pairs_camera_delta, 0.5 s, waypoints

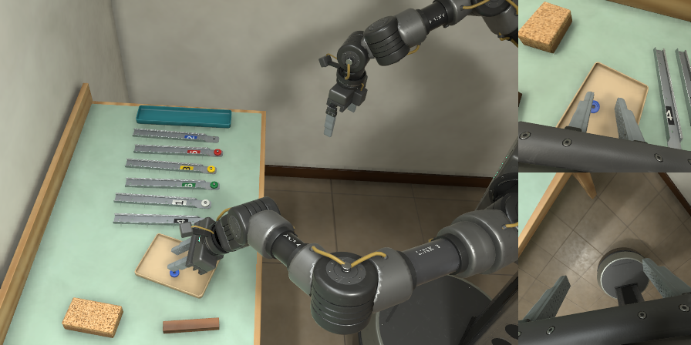R 210 -138 1298, -5 65 75, 59 -59 55, 110. L -189 195 1142, -74 39 55, 9 -75 65, 33. Camera 1050, 5 -65 -75

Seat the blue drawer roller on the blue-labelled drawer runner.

R: position x=+0 y=+0 z=+0 | L: position x=-3 y=+16 z=+0 rotation rx=-0.1 ry=-0.6 rz=+0.1
